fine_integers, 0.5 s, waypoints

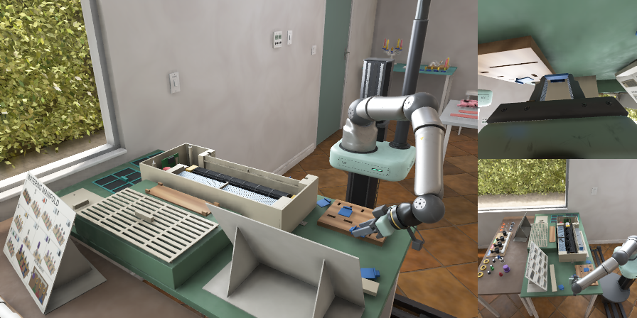R 569 186 46, -10 -76 -64, 99 -11 -2, 40. Base. Camera 1522 414 688, -74 -54 -40, -58 82 -2
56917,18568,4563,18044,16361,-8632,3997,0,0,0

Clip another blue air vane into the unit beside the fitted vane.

49704,19947,5888,21868,20644,-3060,93,-3,-18,0
